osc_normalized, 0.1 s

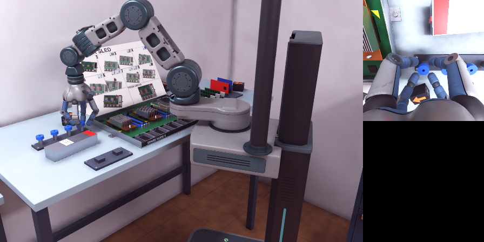R 627 91 46, 0 0 -100, 94 34 0, 38, tips 0 -29 157, 28 0 157, 0 28 157, -28 0 157. Base. Camera -149 1161 584, 30 -87 -39, -95 -32 0

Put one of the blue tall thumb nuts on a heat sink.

[0.000, 0.000, 0.000, 0.000, 0.000, 0.000, 0.54, 0.000, 0.010, 0.003, -0.014, 0.000, 0.000, 0.000, -0.012, 0.003, 0.014, 0.000, 0.000, 0.000, 0.000, 0.000]
